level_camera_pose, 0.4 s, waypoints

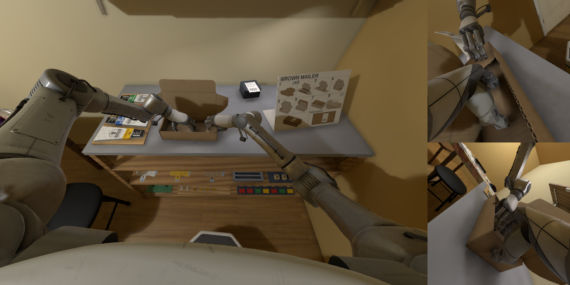R 3 613 558, -29 86 41, -93 -35 7, 43, tips 14 23 133, 24 80 135, 6 83 134, -12 83 131. L -170 652 578, 2 99 12, -100 2 1, 80, tips 11 -3 134, 25 -99 135, 7 -99 135, -12 -100 131. Base. Head 5 53. Camera 1491, 0 80 60, 100 0 0
R501653389471586541407465507043t500500500i500500500m500500500r500500500 L457663395502599512400502501080t500500500i500500500m500500500r500500500 B500500500 E500500

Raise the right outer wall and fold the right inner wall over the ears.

R501657390488592538401485506013t500519496i500485498m500488499r500489500 L457665394500599512400500501079i501499500 E501500
